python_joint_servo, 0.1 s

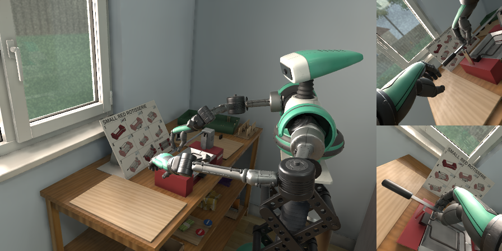R joints 82 3 -80 82 34 -93 91, 546 103 204, 11 7 -99, 96 -27 9, 3, tips 14 36 124, 23 54 125, 6 55 125, -10 43 56, -22 42 51. L joints 48 82 -51 98 132 -33 -56, 534 328 202, 31 -29 -90, -68 59 -43, 26, tips 15 -39 125, 21 -80 126, 4 -80 125, -12 -81 122, -28 -83 109. Torso joints 290. Base. Camera 231 1252 789, 21 -91 -37, -97 -25 5
right.servo_j([1.436, 0.056, -1.401, 1.439, 0.595, -1.621, 1.585])
right.gripper.move(0.003)
right.move_thumb(0.014, 0.036, 0.124)
right.move_index(0.023, 0.054, 0.125)
right.move_middle(0.006, 0.055, 0.125)
right.move_ring(-0.010, 0.043, 0.056)
right.move_little(-0.022, 0.042, 0.051)
left.servo_j([0.832, 1.435, -0.898, 1.706, 2.305, -0.584, -0.984])
left.gripper.move(0.026)
left.move_thumb(0.015, -0.039, 0.125)
left.move_index(0.021, -0.080, 0.126)
left.move_middle(0.004, -0.080, 0.125)
left.move_ring(-0.012, -0.081, 0.122)
left.move_little(-0.028, -0.083, 0.109)
torso.move(0.290)
base.move(0.000, 0.000, 0.000)

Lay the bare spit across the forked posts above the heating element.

right.servo_j([1.425, 0.055, -1.407, 1.436, 0.588, -1.617, 1.590])
right.gripper.move(0.000)
right.move_thumb(0.016, 0.054, 0.118)
right.move_index(0.022, 0.046, 0.122)
right.move_middle(0.005, 0.047, 0.121)
left.servo_j([0.832, 1.436, -0.898, 1.707, 2.306, -0.583, -0.984])
left.move_index(0.021, -0.081, 0.126)
left.move_ring(-0.013, -0.080, 0.122)
left.move_little(-0.028, -0.082, 0.110)
